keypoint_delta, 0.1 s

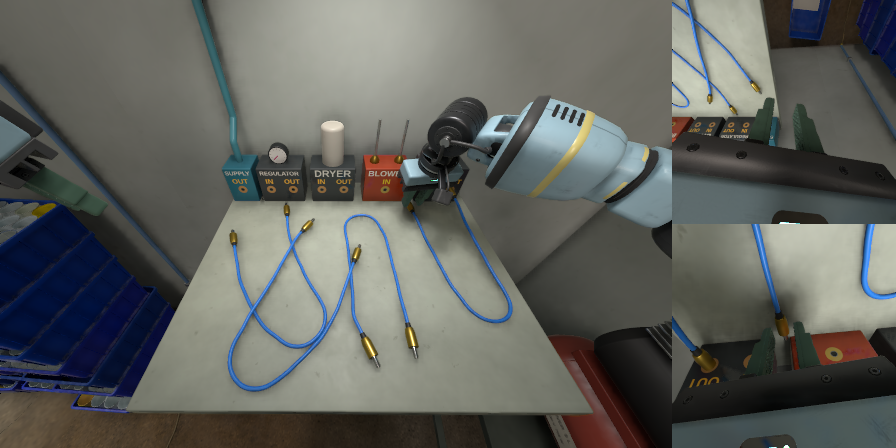R 187 349 425, -4 96 29, -99 0 -15, 25. L -328 186 223, 9 95 29, -95 0 30, 25. Base. Head 0 45. Camera 383, 0 71 70, 100 0 0

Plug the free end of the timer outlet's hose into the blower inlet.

R501503500500500500500500500 L500500500 B500500500
